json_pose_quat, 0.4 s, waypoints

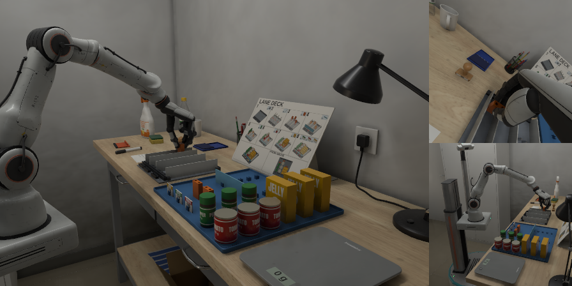R 740 101 83, 1 0 -100, 97 -25 1, 11, tips 22 49 177, 33 82 178, 9 81 178, -14 61 79, -31 60 72. Base. Camera -159 -1023 423, 68 70 -23, 71 -70 -2
{"arm": {"position": [0.740, 0.101, 0.083], "rotation": [0.005, 0.791, 0.612, 0.004], "gripper": 0.011, "thumb": [0.022, 0.049, 0.177], "index": [0.033, 0.082, 0.178], "middle": [0.009, 0.081, 0.178], "ring": [-0.014, 0.061, 0.079], "little": [-0.031, 0.060, 0.072]}, "base": [0.000, 0.000, 0.000]}

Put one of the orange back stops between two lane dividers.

{"arm": {"position": [0.739, 0.101, 0.074], "gripper": 0.000, "thumb": [0.023, 0.065, 0.172], "index": [0.033, 0.075, 0.176], "middle": [0.009, 0.075, 0.175], "ring": [-0.015, 0.061, 0.079]}}
